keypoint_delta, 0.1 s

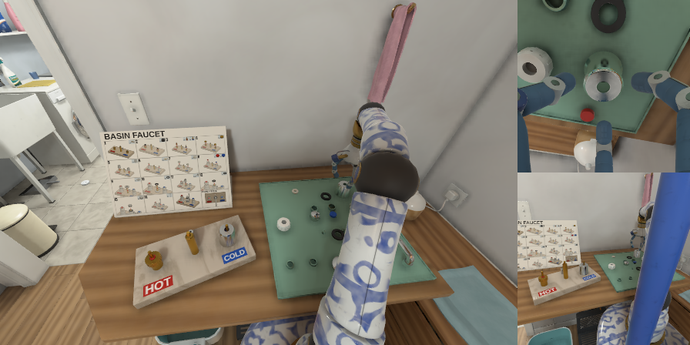R 337 485 569, 0 100 0, 16 0 99, 61, tips 0 -39 146, 33 19 147, -33 20 146. Base. Camera 571, 0 62 78, 100 0 0

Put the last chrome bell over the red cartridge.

R500504500499501496501500505t500500500i500500500m500500500 B500500500
